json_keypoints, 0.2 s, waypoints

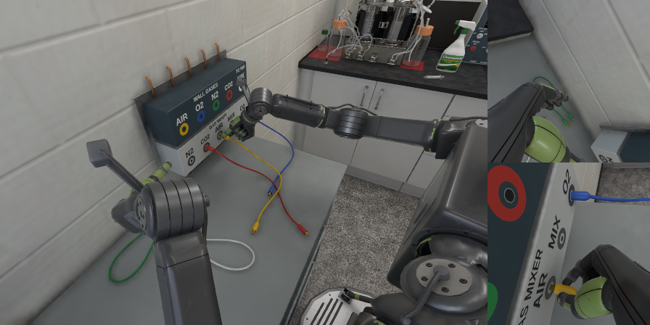R 710 -38 161, 57 56 -60, 16 -79 -59, 0, tips 15 38 124, 17 62 126, 7 45 63, -10 43 55, -22 42 50. L 532 360 342, 69 -62 -37, -37 -74 56, 96, tips 15 12 123, 21 -106 124, 4 -106 125, -13 -107 122, -28 -104 102. Base. Camera 158 481 694, 51 -55 -66, -76 -65 -4
{"right": {"points": [641.9, -105.3, 233.6, 708.4, -29.8, 167.4, 711.7, -45.9, 155.4], "thumb": [15.4, 37.8, 124.5], "index": [16.7, 61.7, 126.4], "middle": [6.7, 44.7, 62.7], "ring": [-9.9, 43.0, 55.3], "little": [-22.3, 42.4, 50.4]}, "left": {"points": [449.6, 435.0, 386.3, 510.7, 317.2, 374.3, 554.0, 403.2, 309.7], "thumb": [15.0, 12.0, 123.1], "index": [21.1, -105.7, 124.2], "middle": [4.0, -106.2, 125.3], "ring": [-12.6, -106.9, 121.5], "little": [-28.1, -104.4, 102.2]}, "base": [0.0, 0.0, 0.000]}

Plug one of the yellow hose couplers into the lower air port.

{"right": {"points": [643.5, -104.6, 233.3, 710.1, -29.2, 167.3, 713.4, -45.0, 155.5], "thumb": [19.2, 64.6, 112.7], "index": [20.6, 31.6, 112.4], "middle": [6.6, 44.7, 62.8], "ring": [-10.1, 42.9, 55.8], "little": [-21.9, 42.5, 50.6]}, "left": {"points": [449.8, 435.1, 386.1, 510.8, 317.3, 374.0, 554.2, 403.4, 309.5]}}
